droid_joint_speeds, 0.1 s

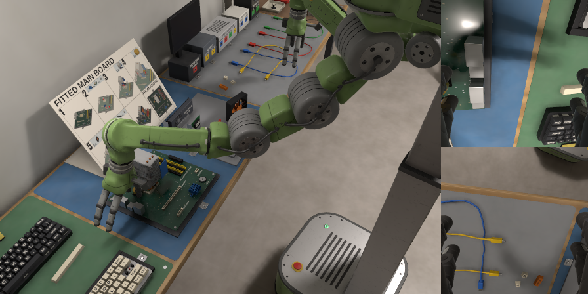R joints 6 -20 80 56 113 156 -3, 477 -235 161, 0 0 -100, -34 94 0, 126, tips 18 -74 147, 18 74 147, -18 74 147, -18 -74 147. L joints 43 34 12 54 141 107 29, 504 624 66, 9 21 -97, -29 94 17, 126, tips 18 74 147, 18 -74 146, -18 -74 146, -18 74 147. Torso joints 742. Base. Camera -147 958 930, 46 -56 -69, -78 -63 -2

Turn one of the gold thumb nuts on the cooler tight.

[-0.01, 0.04, -0.02, -0.02, 0.00, 0.00, 0.01, 0.00, 0.000, 0.000, 0.000, 0.000, 0.000, 0.000, 0.000, 0.000, 0.000, 0.000, 0.000, 0.000, -0.12, 0.60, -0.35, -0.58, 0.17, -0.44, 0.35, 0.00, 0.000, 0.000, 0.000, 0.000, 0.000, 0.000, 0.000, 0.000, 0.000, 0.000, 0.000, 0.000, -0.001, -0.002, 0.000, 0.01]
